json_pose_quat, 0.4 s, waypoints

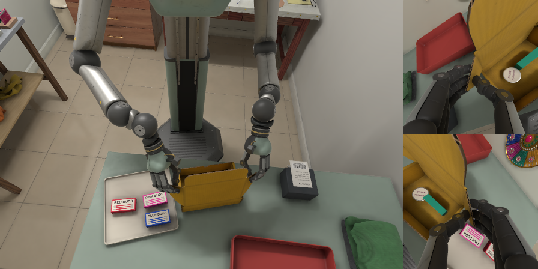R 612 -85 181, 58 31 -76, 72 -64 29, 0, tips 0 -10 145, 23 5 146, 0 6 147, -23 9 146. L 588 199 180, 68 -12 -72, -53 -76 -38, 0, tips 0 11 144, 23 -4 146, 0 -7 146, -23 -8 147. Base. Camera 883 -53 942, -53 9 -84, 9 99 6
{"right": {"position": [0.612, -0.085, 0.181], "rotation": [0.008, -0.834, -0.427, -0.349], "gripper": 0.000, "thumb": [0.000, -0.010, 0.145], "index": [0.023, 0.005, 0.146], "middle": [0.000, 0.006, 0.147], "ring": [-0.023, 0.009, 0.146]}, "left": {"position": [0.588, 0.199, 0.180], "rotation": [0.074, -0.863, 0.339, -0.366], "gripper": 0.000, "thumb": [0.000, 0.011, 0.144], "index": [0.023, -0.004, 0.146], "middle": [0.000, -0.007, 0.146], "ring": [-0.023, -0.008, 0.147]}, "base": [0.000, 0.000, 0.000]}

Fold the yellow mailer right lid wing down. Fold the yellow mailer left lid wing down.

{"right": {"position": [0.593, -0.073, 0.171], "rotation": [0.020, -0.880, -0.285, -0.379], "thumb": [0.000, 0.000, 0.140], "index": [0.023, 0.002, 0.145], "middle": [0.000, 0.001, 0.145], "ring": [-0.023, 0.004, 0.145]}, "left": {"position": [0.575, 0.186, 0.172], "rotation": [0.072, -0.898, 0.193, -0.389], "thumb": [0.000, 0.004, 0.141], "index": [0.023, -0.001, 0.145], "middle": [0.000, -0.004, 0.145], "ring": [-0.023, 0.000, 0.145]}, "base": [0.000, 0.000, 0.001]}
